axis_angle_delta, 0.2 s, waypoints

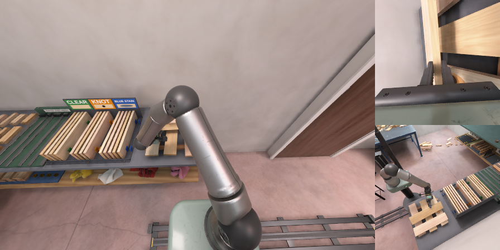R 553 302 100, 81 -26 -52, -54 -2 -84, 15. Base. Camera 11 148 738, 67 -2 -74, -3 -100 0

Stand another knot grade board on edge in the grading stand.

position: -0.1 0.1 2.6; rotation: -0.04 0.99 0.11 7.1; gripper: 0.0
base: 0.0 0.0 0.0
